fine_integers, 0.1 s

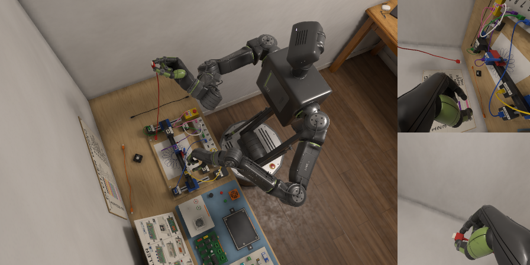R 604 -112 658, 88 -20 43, -22 -97 0, 5, tips 16 32 124, 16 59 126, 7 45 65, -10 42 57, -22 42 52. L 584 145 232, 65 16 -74, -25 97 0, 8, tips 15 -30 125, 15 -64 125, 6 -43 74, -10 -40 66, -21 -39 59. Base. Camera 728 442 1424, -18 -34 -92, -91 41 3
60440,-11234,65782,15783,-1769,24860,522,1613,3180,12424,1558,5929,12577,683,4475,6504,-1004,4232,5732,-2154,4153,5196,58391,14462,23172,-3083,23937,1119,826,1471,-3028,12459,1520,-6390,12541,613,-4319,7393,-987,-4024,6596,-2105,-3876,5937,0,0,0

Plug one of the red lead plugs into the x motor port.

60813,-11405,65611,15802,-1783,24847,0,1726,3906,12251,1667,5171,12361,679,4479,6521,-1006,4211,5656,-2156,4179,5154,58641,14332,23019,-3077,23954,1127,812,1467,-3039,12459,1500,-6359,12536,602,-4329,7415,-997,-3979,6600,-2067,-3878,5936,0,0,0
